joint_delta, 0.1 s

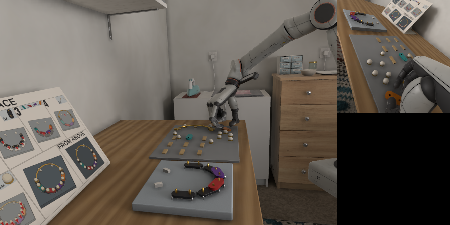R joints 64 16 105 19 81 -117, 391 -355 19, -5 20 -98, 97 24 0, 13, tips 24 42 155, 24 92 157, 9 61 105, -14 57 94, -30 55 85. Torso joints 343. Base. Camera 812 626 334, -17 -96 -22, -98 18 -6

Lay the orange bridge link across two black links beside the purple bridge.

R501506505509489494501i500500500m499500500r500500500l500500500 B500500500
